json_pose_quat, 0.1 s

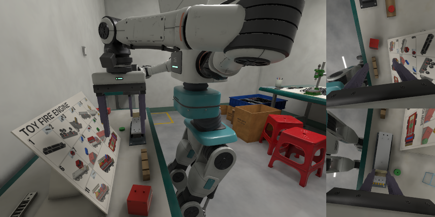R 354 -112 92, 0 21 -98, 100 0 0, 39. L 380 330 202, 0 0 -100, 100 1 0, 90. Base. Camera 339 745 395, -16 -94 -30, -98 17 -1
{"right": {"position": [0.354, -0.112, 0.092], "rotation": [0.073, -0.703, -0.703, -0.073], "gripper": 0.039}, "left": {"position": [0.380, 0.330, 0.202], "rotation": [0.002, -0.705, -0.709, 0.000], "gripper": 0.090}, "base": [0.000, 0.000, 0.000]}

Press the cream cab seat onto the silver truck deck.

{"right": {"position": [0.354, -0.111, 0.085], "rotation": [0.069, -0.704, -0.704, -0.069], "gripper": 0.000}}
